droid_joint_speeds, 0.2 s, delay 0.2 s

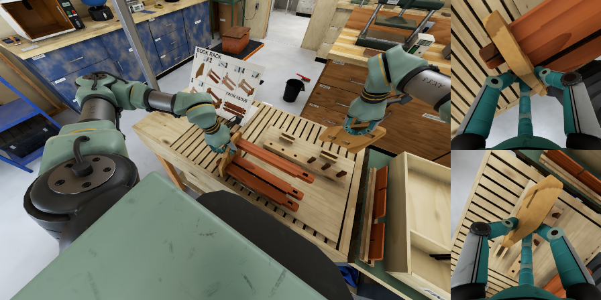R joints 97 9 -102 55 -131 107 10, 672 -127 201, 19 -26 -95, -98 -6 -18, 7, tips 0 -21 145, 4 5 146, -5 5 146. L joints 71 68 -84 138 -139 84 -43, 389 245 114, 26 -21 -94, -4 -98 21, 7, tips 0 22 146, 6 -4 145, -3 -4 145. Torso joints 485. Base. Camera 87 43 611, 48 34 -81, 57 -82 0

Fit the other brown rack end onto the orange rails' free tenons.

[0.10, 0.32, -0.04, 0.76, 0.03, -0.06, -0.21, 0.77, 0.000, 0.000, 0.000, 0.000, 0.000, 0.000, 0.000, 0.000, 0.000, -0.01, 0.00, 0.00, -0.01, 0.00, 0.00, 0.02, 0.78, 0.000, 0.000, 0.000, 0.000, 0.000, 0.000, 0.000, 0.000, 0.000, 0.000, 0.000, 0.000, 0.00]
